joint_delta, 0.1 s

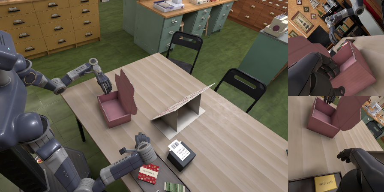R joints 65 59 -53 76 86 -95 -60, 491 -348 110, 2 6 -100, 48 88 7, 96, tips 15 -20 118, 21 109 122, 4 110 123, -12 112 119, -27 106 101. L joints 35 42 -27 64 90 -101 -88, 515 161 79, 10 -55 -83, 6 83 -55, 31, tips 15 -24 125, 21 -71 125, 4 -70 126, -12 -70 122, -27 -72 110. Torso joints 466. Base. Camera 197 -702 992, 43 55 -71, 85 -52 11

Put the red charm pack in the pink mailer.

R522515508454477508492500t500503502i500502500m500501500r500500501l500502499 L499496498492495502490499t500500500i500501500m500500500r500500500l500500500 B500500500
